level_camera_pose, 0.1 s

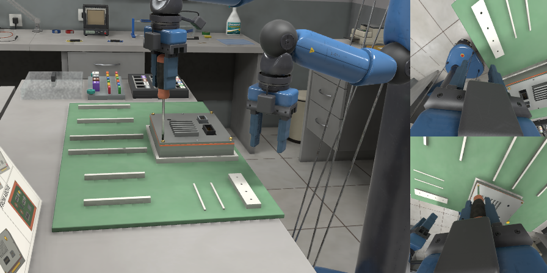R -80 279 1131, 0 100 -1, -70 0 72, 30. L 154 374 1021, 0 100 0, -88 0 48, 50. Base. Camera 1342, 2 34 94, 100 -5 0
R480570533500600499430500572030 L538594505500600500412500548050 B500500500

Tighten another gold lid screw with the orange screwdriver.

R480569533500600500404500529000
